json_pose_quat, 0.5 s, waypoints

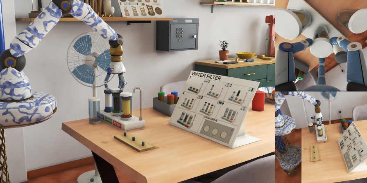R 499 227 169, 0 -1 -100, -68 73 0, 52, tips 0 -32 145, 31 15 146, -30 20 146. Base. Camera 671 -1497 519, -4 98 -20, 100 4 0
{"arm": {"position": [0.499, 0.227, 0.169], "rotation": [0.001, 0.365, -0.931, 0.003], "gripper": 0.052, "thumb": [0.000, -0.032, 0.145], "index": [0.031, 0.015, 0.146], "middle": [-0.030, 0.020, 0.146]}, "base": [0.000, 0.000, 0.000]}

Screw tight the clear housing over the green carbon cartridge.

{"arm": {"rotation": [-0.004, -0.208, -0.978, 0.003], "gripper": 0.037, "thumb": [0.000, -0.009, 0.136], "index": [-0.003, 0.000, 0.129], "middle": [0.001, -0.002, 0.129]}}
